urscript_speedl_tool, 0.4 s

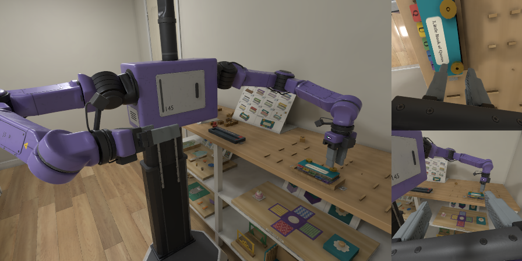R -90 178 479, 72 7 69, 68 -23 -69, 94. L 506 423 722, 0 100 0, 97 0 25, 33. Base. Camera 505, -2 35 94, 100 5 0

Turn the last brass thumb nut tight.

speedl(in_tool([0.000, 0.000, 0.000, 0.00, 0.00, 0.00]), a=5) # right
rq_move(0) # right
speedl(in_tool([0.000, 0.001, 0.044, 0.00, 0.00, 0.00]), a=5) # left
rq_move(166) # left
set_base([0.000, 0.000, 0.000])
